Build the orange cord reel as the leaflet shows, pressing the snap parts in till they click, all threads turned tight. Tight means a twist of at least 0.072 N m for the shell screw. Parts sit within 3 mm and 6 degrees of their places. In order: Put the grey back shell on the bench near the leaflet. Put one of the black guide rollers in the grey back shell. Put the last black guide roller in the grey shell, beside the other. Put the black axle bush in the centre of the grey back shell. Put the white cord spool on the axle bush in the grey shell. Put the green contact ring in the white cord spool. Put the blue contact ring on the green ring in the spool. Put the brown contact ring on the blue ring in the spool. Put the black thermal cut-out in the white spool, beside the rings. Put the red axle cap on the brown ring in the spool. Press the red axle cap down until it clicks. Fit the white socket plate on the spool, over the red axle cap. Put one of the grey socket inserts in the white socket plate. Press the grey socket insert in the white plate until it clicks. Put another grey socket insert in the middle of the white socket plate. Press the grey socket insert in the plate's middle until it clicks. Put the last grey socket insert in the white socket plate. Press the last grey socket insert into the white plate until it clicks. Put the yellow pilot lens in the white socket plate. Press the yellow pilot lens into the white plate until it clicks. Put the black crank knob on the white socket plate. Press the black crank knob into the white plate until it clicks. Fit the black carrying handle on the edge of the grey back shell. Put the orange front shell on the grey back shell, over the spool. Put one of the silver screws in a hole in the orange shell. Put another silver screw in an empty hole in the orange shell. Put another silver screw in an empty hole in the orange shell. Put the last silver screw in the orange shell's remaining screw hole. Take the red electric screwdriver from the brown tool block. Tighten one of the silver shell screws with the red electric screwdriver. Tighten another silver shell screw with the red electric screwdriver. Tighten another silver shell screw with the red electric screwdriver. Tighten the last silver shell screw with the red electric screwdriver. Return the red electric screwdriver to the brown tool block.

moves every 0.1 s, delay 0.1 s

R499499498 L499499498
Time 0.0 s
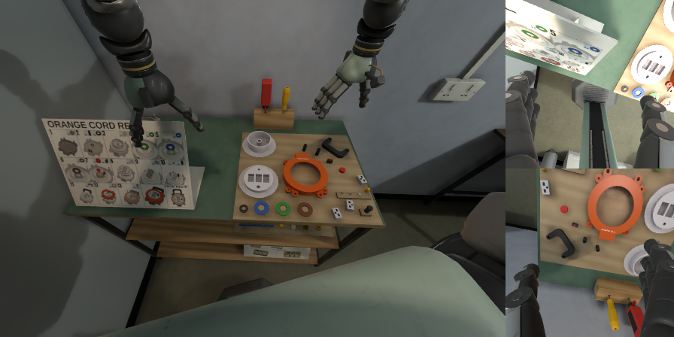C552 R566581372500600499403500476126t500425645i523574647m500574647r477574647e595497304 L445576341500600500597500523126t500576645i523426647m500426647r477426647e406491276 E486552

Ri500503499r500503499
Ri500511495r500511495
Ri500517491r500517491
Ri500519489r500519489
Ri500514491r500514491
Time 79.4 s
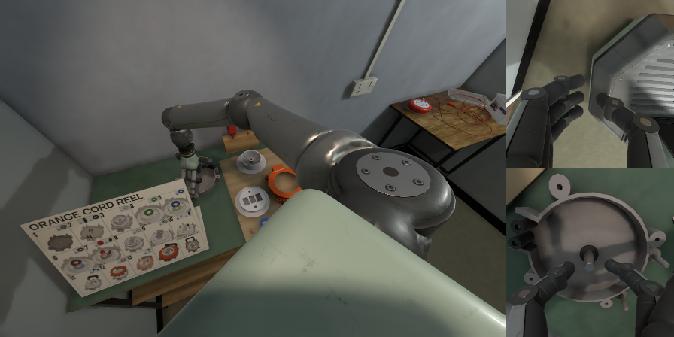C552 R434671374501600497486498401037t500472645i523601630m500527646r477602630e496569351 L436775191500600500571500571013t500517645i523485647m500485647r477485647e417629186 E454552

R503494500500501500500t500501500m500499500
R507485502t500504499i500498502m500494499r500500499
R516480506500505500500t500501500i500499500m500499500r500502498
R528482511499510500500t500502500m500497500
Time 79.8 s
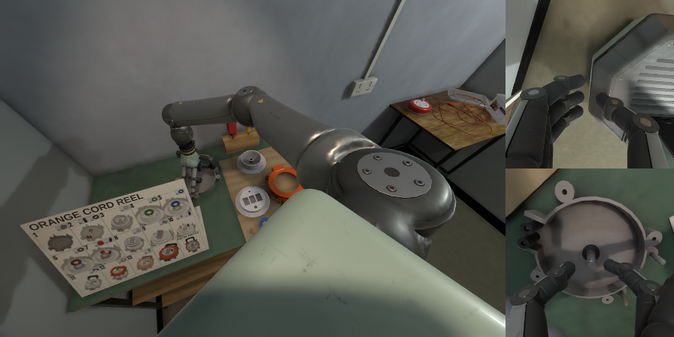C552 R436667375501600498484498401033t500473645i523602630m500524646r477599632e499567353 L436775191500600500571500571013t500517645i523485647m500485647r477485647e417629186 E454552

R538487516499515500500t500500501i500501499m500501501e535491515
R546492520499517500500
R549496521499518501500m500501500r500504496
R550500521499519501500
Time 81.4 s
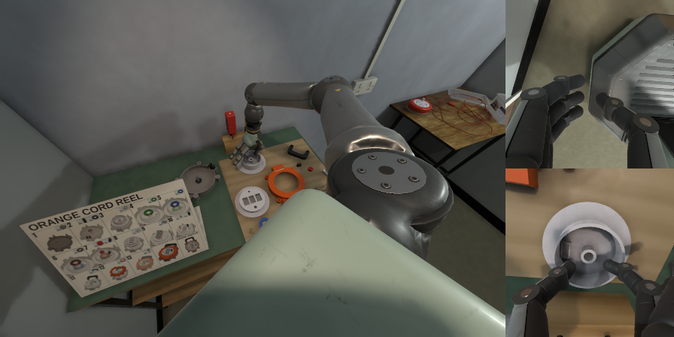C552 R496667402495600495417493444033t500474645i523603629m500525646r477599632e550565361 L436775191500600500571500571013t500517645i523485647m500485647r477485647e416629185 E454552

hold
hold
R500504499
R499509499500499501500
R499513499500498501500
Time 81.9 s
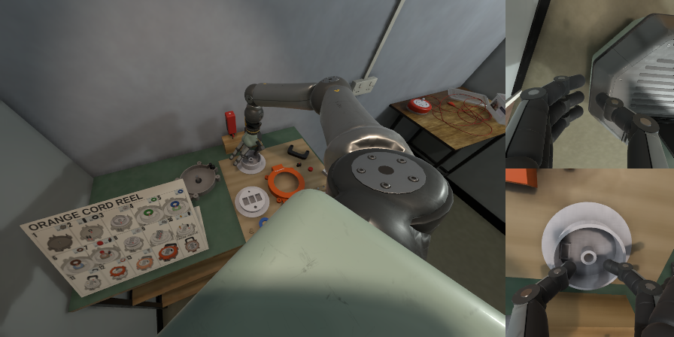C552 R496668402495600495417493444033t500474645i523603629m500525646r477599632e550565361 L436775191500600500571500571013t500517645i523485647m500485647r477485647e416629186 E454552

R500513499
R501511499e494502500
R500508499501500500500
hold
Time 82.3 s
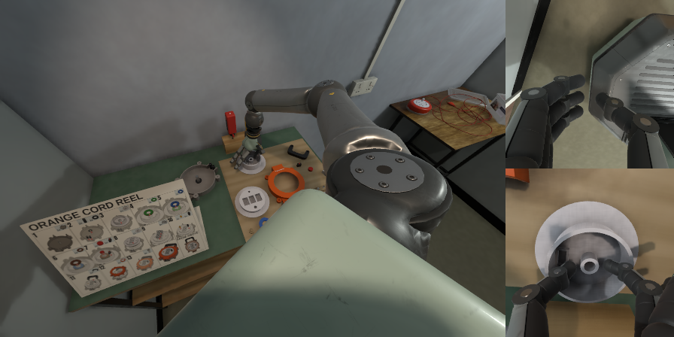C552 R496674402495600495418493443033t500474645i523603629m500525646r477599632e548567360 L436775191500600500571500571013t500517645i523485647m500485647r477485647e416629185 E454552

R500502498
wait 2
R500503498t500504500m500497500r500503497
R499504498t500505500m500495500
Rt500505500
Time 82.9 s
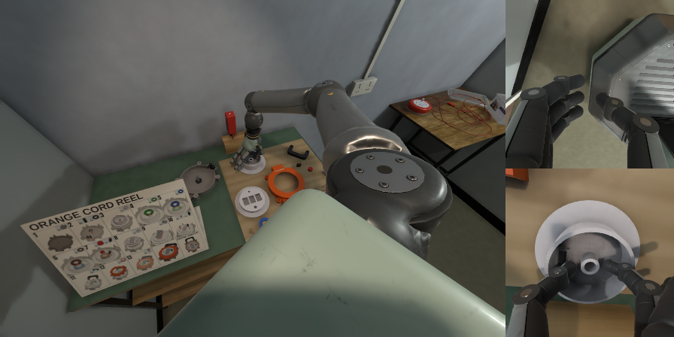C552 R496674403495600496418494443031t500474645i523603629m500524646r477599632e548567361 L436775191500600500571500571013t500517645i523485647m500485647r477485647e416629186 E454552

Rt500505500m500495500
Rt500505500m500495500
R501498498t500501500m500495500
Rm500495500
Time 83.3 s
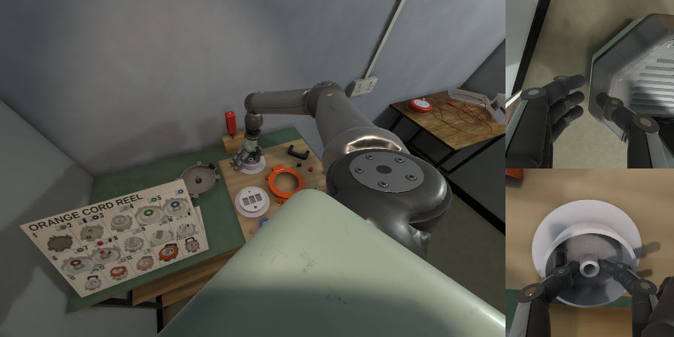C552 R496676402495600496418493443021t500479645i523603629m500518647r477599633e547568360 L436775191500600500571500571013t500517645i523485647m500485647r477485647e416629185 E454552

Rt500505498i500499501m500494498
Rt500510496i500495505m500488495r500501499
Rt500515495i500494505m500482492r500497502
Rt500514495i500494505r500495504
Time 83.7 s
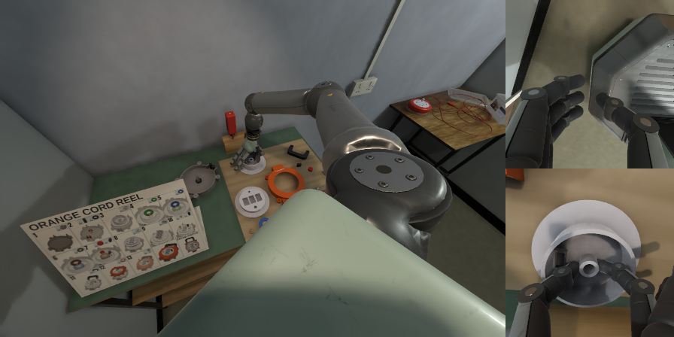C552 R496676402495600496418493443018t500480645i523600631m500516646r477598633e548568360 L436775191500600500571500571013t500517645i523485647m500485647r477485647e416629186 E454552

Rt500514495i500494505m500482492r500495504
Ri500494505r500497502
Ri500493505r500498501
hold
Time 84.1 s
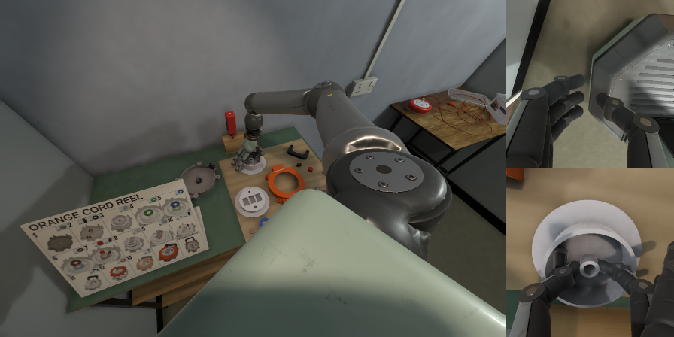C552 R496676402495600496418493443017t500481645i523594637m500516646r477591639e548568360 L436775191500600500571500571013t500517645i523485647m500485647r477485647e416629186 E454552

Rr500497502
Ri500496502r500495503
Ri500495503
hold
Ri500495503r500497501
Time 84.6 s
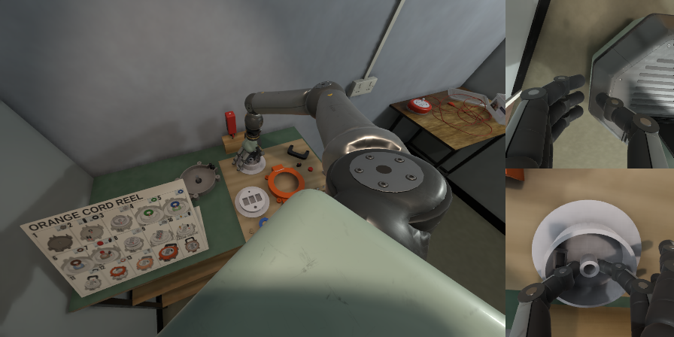C552 R496676402495600496418493443017t500481645i523587641m500516646r477586642e548568360 L436775191500600500571500571013t500517645i523485647m500485647r477485647e416629185 E454552

hold
R499494498i500498501r500497501
R498486498r500496502
R496480497500497500500i500499500r500495502
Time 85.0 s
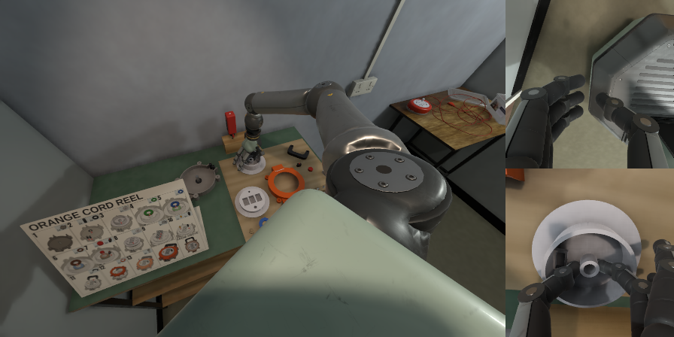C552 R496675402495600496418493443017t500481645i523582644m500516646r477583643e548568360 L436775191500600500571500571013t500517645i523485647m500485647r477485647e416629185 E454552

R490480494500491500500
R485483491500485500500
R482487491500483500500i500497501
R481490490500482500500
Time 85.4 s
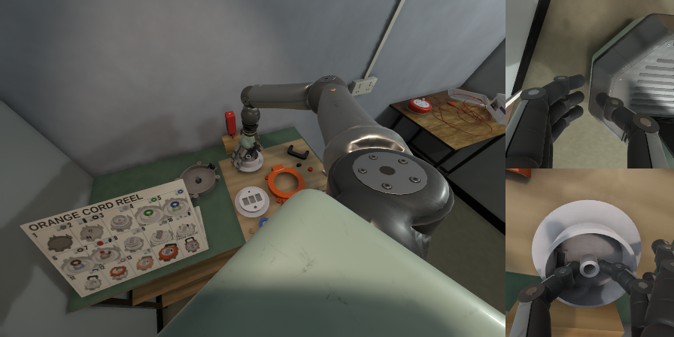C552 R492668400495600495426493433017t500481645i523581644m500516646r477578645e547564361 L436775191500600500571500571013t500517645i523485647m500485647r477485647e416629186 E454552

R481493490500481500500
R481494490500481500500
R481495490500481500500
R480495490500481500500
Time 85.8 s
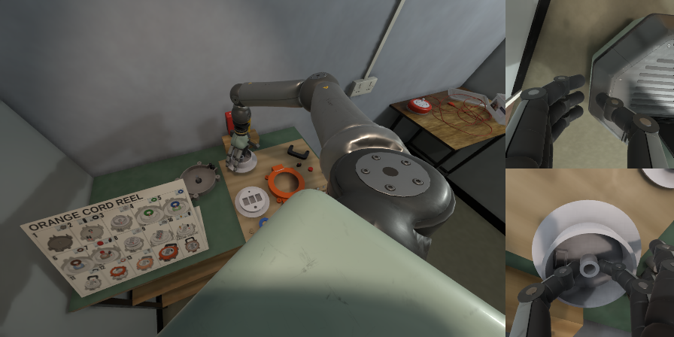C552 R484665396497600494448493415017t500481645i523579645m500516646r477577645e542563362 L436775191500600500571500571013t500517645i523485647m500485647r477485647e417629185 E454552

R480495490500482500500
R480496489500482500500
R480496489500481500500
R480496490500481500500
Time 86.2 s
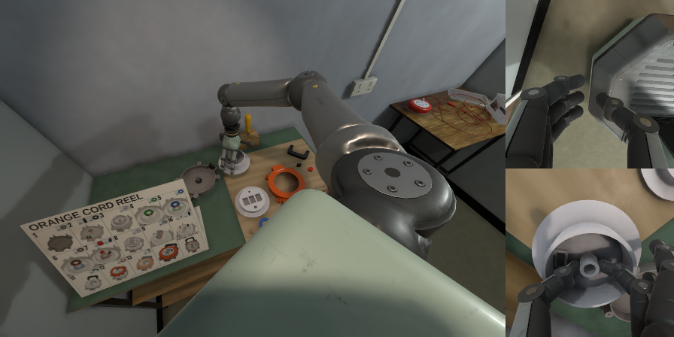C552 R475663392498600493475492404017t500481645i523579645m500516646r477577645e534562362 L436775191500600500571500571013t500517645i523485647m500485647r477485647e417629186 E454552

R481496490500482500500
R481496490500482500500
R480496490501482500500
R481496490501482500500e479494497
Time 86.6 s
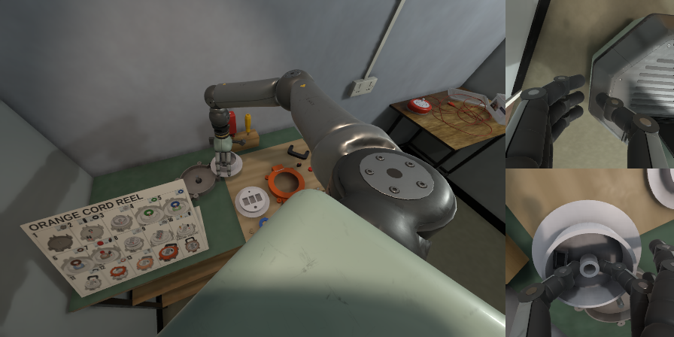C552 R466662388501600492503492400017t500481645i523579645m500516646r477577645e525561362 L436775191500600500571500571013t500517645i523485647m500485647r477485647e417629186 E454552

R481496490500481500500
R480496490500481500500
R480496489500481500500
R481496490500482500500
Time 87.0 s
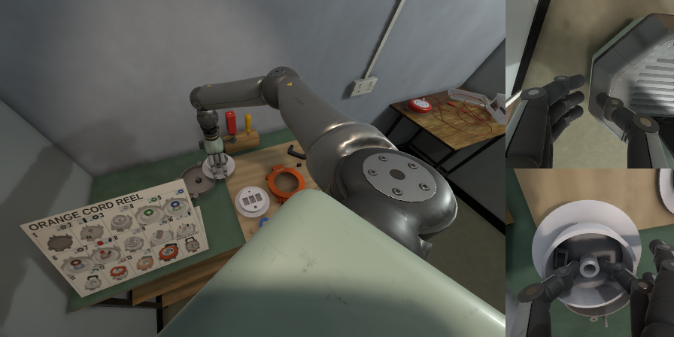C552 R457661385503600493532492406017t500481645i523579645m500516646r477577645e516559360 L436775191500600500571500571013t500517645i523485647m500485647r477485647e417629185 E454552

R481496490500482501500
R481496490500481501500
R481496490501481500500
R481497490501482500500
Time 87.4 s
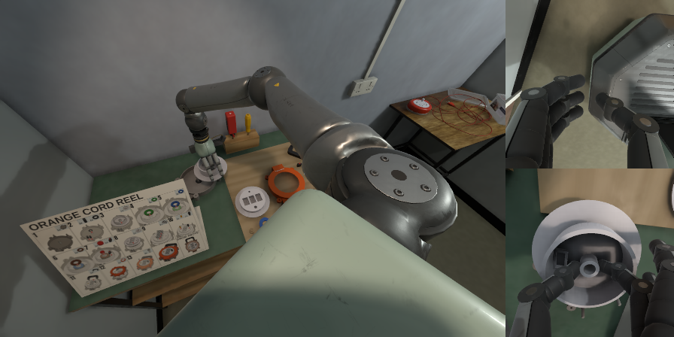C552 R449660380504600493558492419017t500481645i523579645m500516646r477577645e508558358 L436775191500600500571500571013t500517645i523485647m500485647r477485647e417629185 E454552

R480498490500482500500
R481499490500481500500
R481501490500481500500
R484505491500482500500
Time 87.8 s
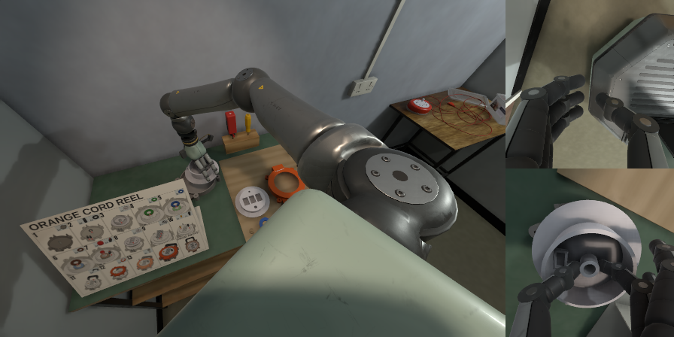C552 R440660376506600495578492438017t500481645i523579645m500516646r477577645e498557354 L436775191500600500571500571013t500517645i523485647m500485647r477485647e417629186 E454552

R488509493500484500500
R494509496501488501500
R498504497
R501500499500499500500
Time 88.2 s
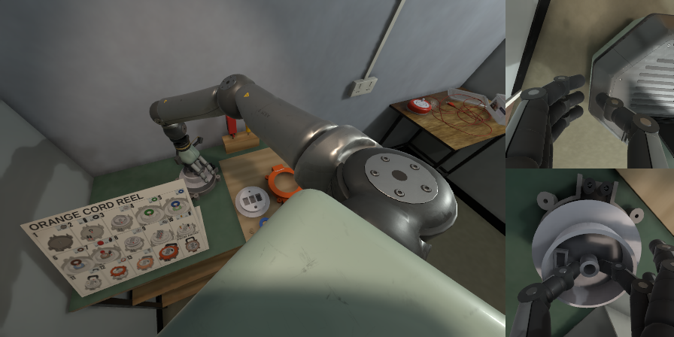C552 R434663374507600497591492459017t500481645i523579645m500516646r477577645e491559350 L436775191500600500571500571013t500517645i523485647m500485647r477485647e417629186 E454552

hold
hold
R501500499
R502502499
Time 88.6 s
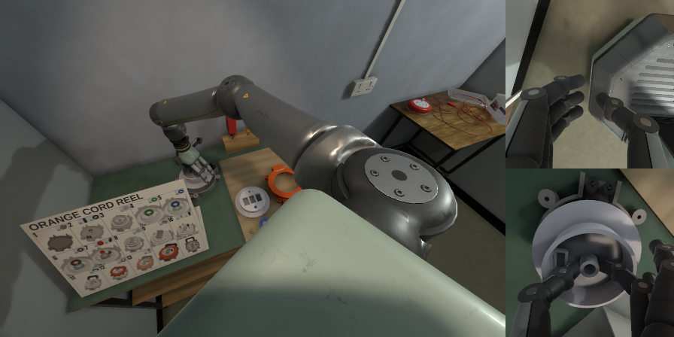C552 R434664374507600497591492460017t500481645i523579645m500516646r477577645e491559349 L436775191500600500571500571013t500517645i523485647m500485647r477485647e417629186 E454552

R502503499
R502504499501500500500
R501504499
R501504499
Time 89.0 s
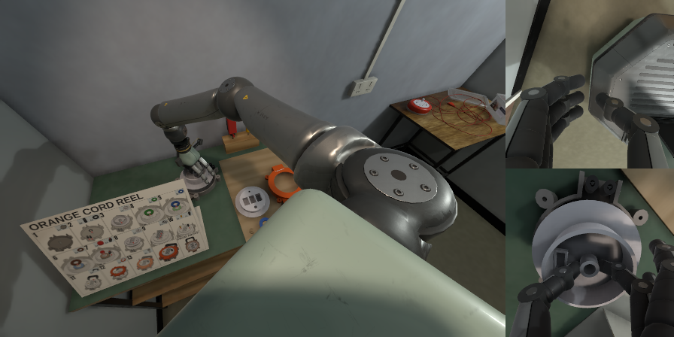C552 R434666374507600497591492460017t500481645i523579645m500516646r477577645e490560349 L436775191500600500571500571013t500517645i523485647m500485647r477485647e417629186 E454552

R501504500
R501503499
R501503499
R502504499
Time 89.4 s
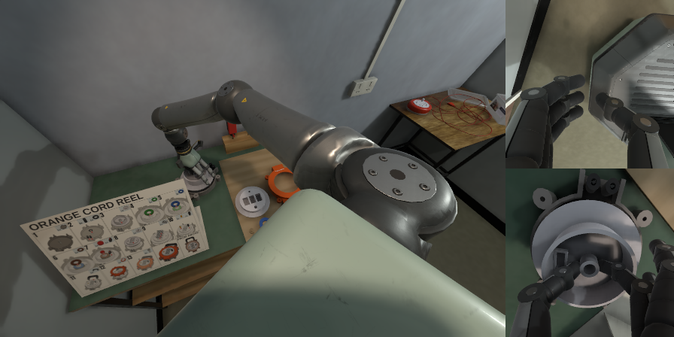C552 R434668374507600497591492460017t500481645i523579645m500516646r477577645e490561349 L436775191500600500571500571013t500517645i523485647m500485647r477485647e417629186 E454552

R502504499
R501504500
R501504500
R501503499
